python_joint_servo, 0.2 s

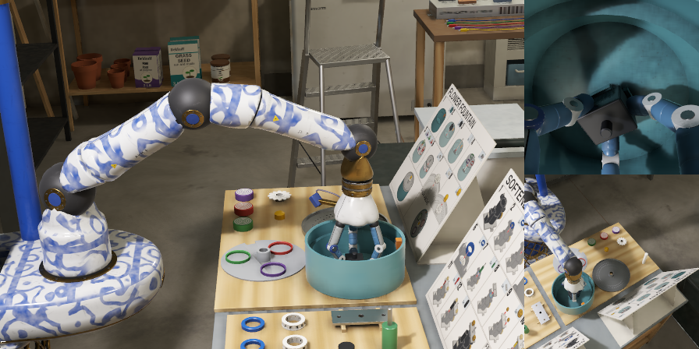R joints 21 50 26 69 -23 67 -21, 627 -75 43, -3 -2 -100, 89 45 -4, 36, tips 0 -28 146, 21 12 145, -23 12 146. Torso joints 509. Base. Camera 375 -1635 879, 4 93 -38, 100 -7 -5
arm.servo_j([0.370, 0.881, 0.454, 1.202, -0.399, 1.176, -0.359])
arm.gripper.move(0.036)
arm.move_thumb(0.000, -0.028, 0.146)
arm.move_index(0.021, 0.012, 0.145)
arm.move_middle(-0.023, 0.012, 0.146)
torso.move(0.509)
base.move(0.000, 0.000, 0.000)

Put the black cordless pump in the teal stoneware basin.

arm.servo_j([0.365, 0.883, 0.451, 1.193, -0.401, 1.187, -0.357])
arm.gripper.move(0.022)
arm.move_thumb(0.000, -0.026, 0.145)
arm.move_index(0.019, 0.010, 0.144)
arm.move_middle(-0.020, 0.009, 0.145)
